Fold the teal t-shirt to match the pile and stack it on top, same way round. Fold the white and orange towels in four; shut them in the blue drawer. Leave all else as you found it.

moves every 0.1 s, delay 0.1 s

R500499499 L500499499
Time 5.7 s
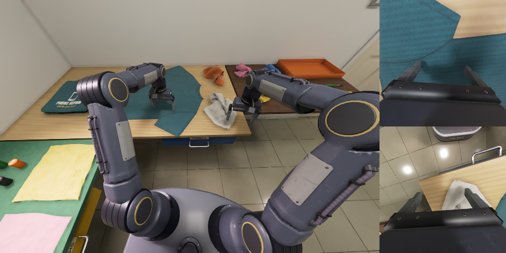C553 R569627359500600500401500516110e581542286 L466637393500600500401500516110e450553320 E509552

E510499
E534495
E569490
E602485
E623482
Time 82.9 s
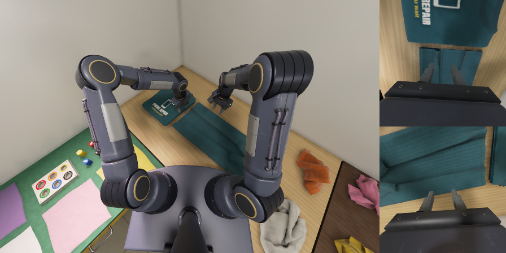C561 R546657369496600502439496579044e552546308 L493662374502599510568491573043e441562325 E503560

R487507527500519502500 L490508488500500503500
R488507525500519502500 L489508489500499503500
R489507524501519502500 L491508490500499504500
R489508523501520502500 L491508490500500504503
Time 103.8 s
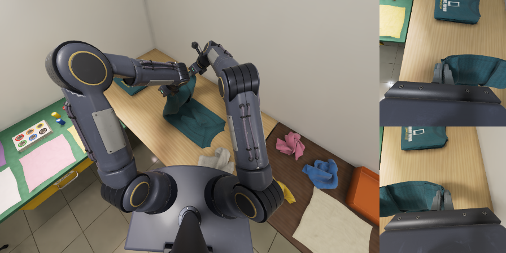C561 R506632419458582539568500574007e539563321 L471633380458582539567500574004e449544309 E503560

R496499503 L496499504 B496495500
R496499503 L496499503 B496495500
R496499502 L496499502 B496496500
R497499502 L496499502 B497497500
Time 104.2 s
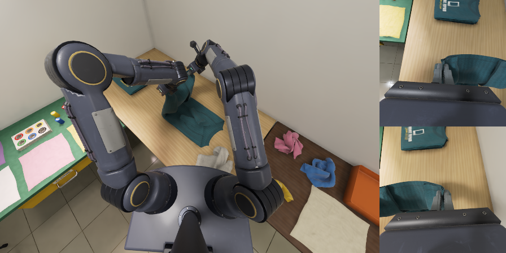C561 R505633421458582539568500574007e538565322 L469633382458582539567500574004e449544309 E503560

R497499501 L497499502 B498497500
R498500501 L498500501 B498497500
R499499501 L499499500
R499499500 B498499500
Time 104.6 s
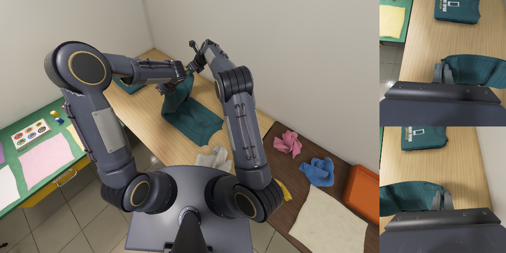C561 R503633422458582539568500574007e537567323 L467633383458582539567500574004e448544309 E503560

L499499500
hold
hold
hold
hold
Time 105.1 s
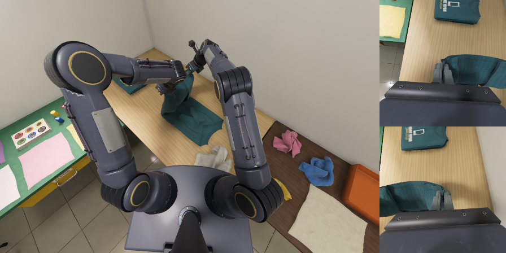C561 R503633422458582539568500574007e537567323 L467633384458582539567500574004e448544309 E503560

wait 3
R501500498 L501500498
R505503495 L505502495
R509506491501500501500 L509506491501500501500
R512507489 L512508489
R512508489501500501500 L512509489501500501500
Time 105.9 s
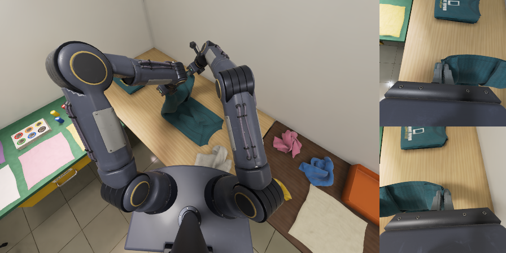C561 R505634421458582539568500574007e538565322 L469634382457582539567500574004e450544309 E503560

R512509489501500501500 L512509489501500501500
R512510489501500501500 L511510489501500502500
R512511489501500501500 L512511489
R512511489501500502500 L512511489501500501500
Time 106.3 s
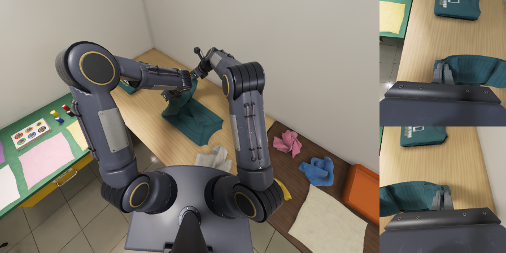C561 R509638417456580541568500574007e542561320 L474638378456580540568500574004e453545310 E503560

R512512488 L512511488501500501500
R513512488501500501500 L512512488501500501500
R512512488501500501500 L512513488501500501500
R513513488501500501500 L512514487501500501500
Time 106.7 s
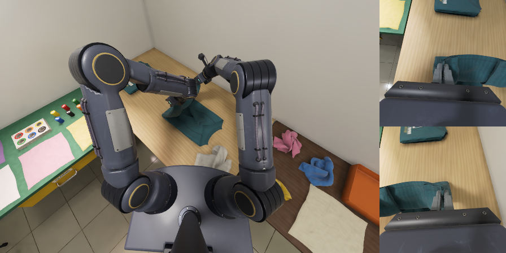C561 R515644412455579542568500574007e549558319 L479644373455579541568500574004e459546313 E503560

R512514487 L513514487501500501500
R513515487501500501500 L513515487501500501500
R513516487 L512516487501500501500
R513517487501500501500 L512517487501500501500
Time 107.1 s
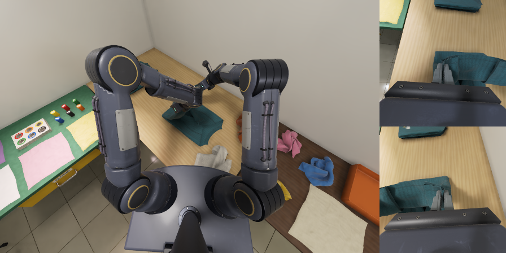C561 R520649408454578543568500574007e554558319 L484649369454578543568500574004e464548314 E503560

R512518487501500501500 L513518487501500501500
R513518487501500501500 L513518487
R514518487501500501500 L513518487501500501500
R513517487501500501500 L513517487
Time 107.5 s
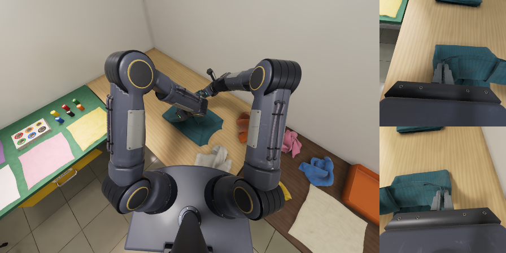C561 R525657403453576544568500574007e562559320 L489657364453576544568500574004e471552317 E503560

R513517487501500501500 L513517487501500501500
R512517487501500501500 L512518487
R512517487 L512517488501500501500
R511516488501500501500 L511516488
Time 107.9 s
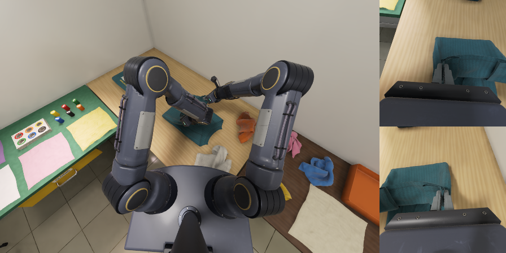C561 R530664398452575545568500574007e571562321 L494664359451575545568500574004e479557319 E503560

R511515488 L511515488501500501500
R511514488501500502500 L511514488501500501500
R511514488 L511513489501500501500
R511513489501500501500 L511513489501500501500
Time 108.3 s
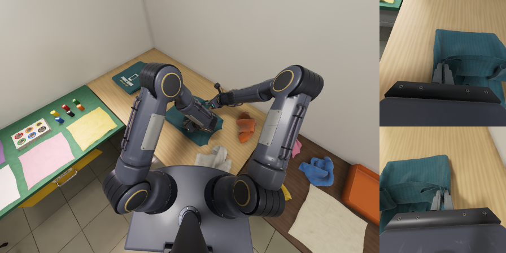C561 R535671394450574546568500574007e582566321 L499671355450574546568500574004e487561320 E503560

R510513489501500501500 L510514489
R510512489501500501500 L510513489501500501500
R510512489501500501500 L509512490501500501500e514514502
R509512490501500501500 L510512489501500501500e514514501
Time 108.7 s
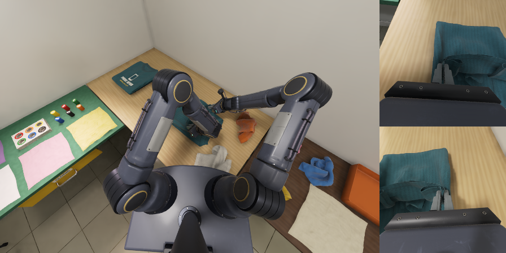C561 R540677390449572547568500574007e592572320 L504677351449572547568500574004e494566320 E503560

R509512490501500501500 L509512490501500501500
R508510490501500501500 L508510491
R505506493 L505506494
hold
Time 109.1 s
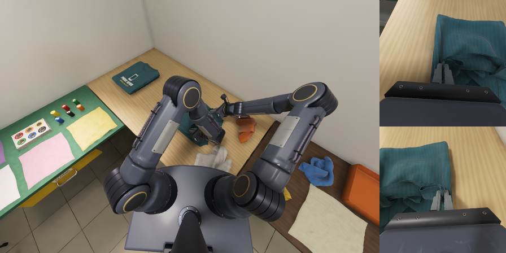C561 R544682386448571548568500573007e602579318 L508682347448571548568500574004e500572319 E503560

hold
hold
R500499499
hold
hold
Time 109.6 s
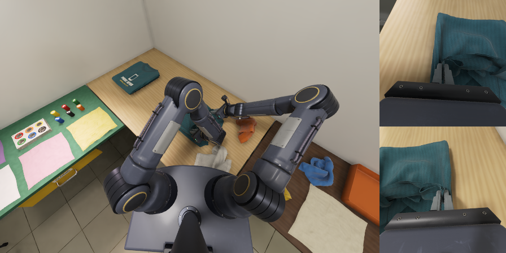C561 R544682385448571548568500573007e603579317 L508682346448571548568500574004e501572319 E503560

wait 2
R503502496501500500500 L503501495501500501500
R507504492501500501500 L507504492
R509505490501500501500 L509505490501500501500
R508504490 L508504491501500501500
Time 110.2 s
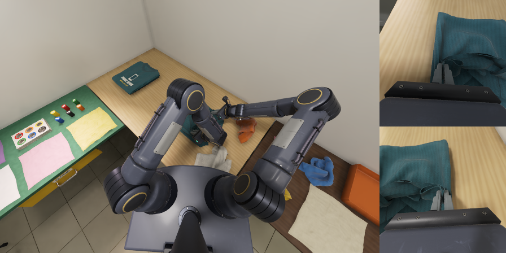C561 R546683384448570548568500573007e606581316 L510683345448570548568500573004e503574318 E503560

R508505490501500501500e512507493 L508505491501500501500
R508504490e512508492 L509505490501500501500
R508504491501500501500e512508492 L509505490501500501500
R508504491501500501500e513509491 L508505490
